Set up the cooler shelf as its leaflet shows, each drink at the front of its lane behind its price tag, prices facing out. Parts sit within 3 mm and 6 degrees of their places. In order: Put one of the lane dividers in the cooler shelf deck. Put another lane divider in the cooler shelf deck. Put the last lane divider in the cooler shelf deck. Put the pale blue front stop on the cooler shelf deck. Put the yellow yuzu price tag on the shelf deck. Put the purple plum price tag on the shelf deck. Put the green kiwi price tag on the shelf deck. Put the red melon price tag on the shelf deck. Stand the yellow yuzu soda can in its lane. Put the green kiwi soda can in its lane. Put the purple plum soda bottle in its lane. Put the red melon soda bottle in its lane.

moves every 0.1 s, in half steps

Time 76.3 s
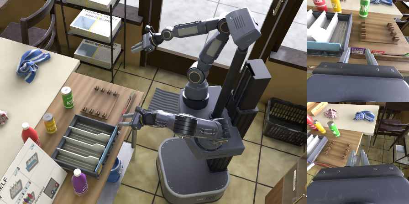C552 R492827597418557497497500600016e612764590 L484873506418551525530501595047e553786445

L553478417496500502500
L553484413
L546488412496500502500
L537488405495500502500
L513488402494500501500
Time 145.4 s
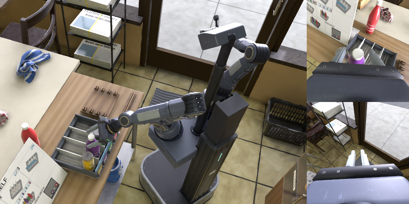C552 R598826649464557574590500544016e641763537 L446841455422561487483500599074e561770461

L531464506
L526452508500498500500
L500454509500494500500
L451464508500492500500
L409474507500490500500
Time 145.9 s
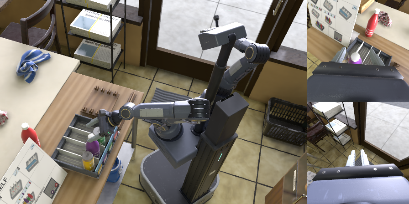C552 R598826649464557574590500544016e641763537 L444831457422560483479500598074e566774457

L389484510498490501500
L387486511499490503500
L391486516499490503500
L391484520501488502500
L392484524499490503500
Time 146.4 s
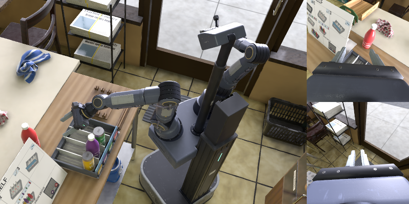C552 R598826649464557574590500544016e642763537 L414827461424560475469500595074e534763468

L394484527500490504500
L394484532500490504500
L395486535499490503500
L400490536499490503500
L406496531499490503500
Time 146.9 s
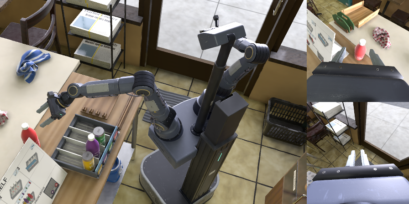C552 R598826649464557574590500544016e642763537 L387824470425558468461500592074e507765482

L430512516499492503500
L455526502
L482520495
hold
L504498498
